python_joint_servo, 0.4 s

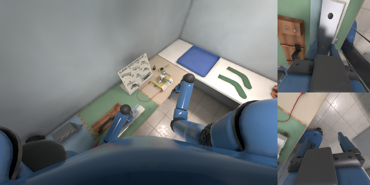R joints 24 13 101 0 -115 -24, 468 -387 968, 0 0 -100, 0 -100 0, 94. L joints -32 -10 108 -1 -99 -18, 331 63 862, 0 1 -100, -76 -65 -1, 45. Torso joints 774. Base. Camera 98 -7 1684, 51 -5 -86, -10 -100 0
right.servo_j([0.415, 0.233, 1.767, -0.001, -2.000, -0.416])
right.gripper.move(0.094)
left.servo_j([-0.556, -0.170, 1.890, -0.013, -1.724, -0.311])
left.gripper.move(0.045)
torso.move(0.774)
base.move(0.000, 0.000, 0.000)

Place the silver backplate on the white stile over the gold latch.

right.servo_j([0.416, 0.232, 1.767, 0.000, -2.000, -0.416])
left.servo_j([-0.584, -0.159, 1.857, -0.005, -1.697, -0.293])
left.gripper.move(0.035)
